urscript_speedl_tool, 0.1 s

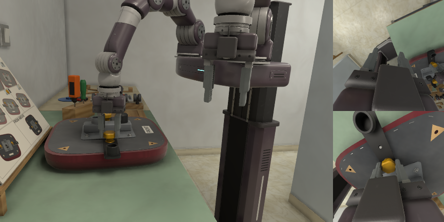R -172 263 762, 0 100 0, -100 0 -3, 38. L 121 83 491, 0 100 0, -93 0 37, 58. Base. Camera 1156, 1 23 97, 100 -4 0

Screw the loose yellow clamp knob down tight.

speedl(in_tool([0.000, 0.000, 0.000, 0.00, 0.00, 2.24]), a=5) # right
rq_move(167) # right
speedl(in_tool([0.000, 0.000, 0.000, 0.00, 0.00, 0.00]), a=5) # left
rq_move(98) # left
set_base([0.000, 0.000, 0.00])
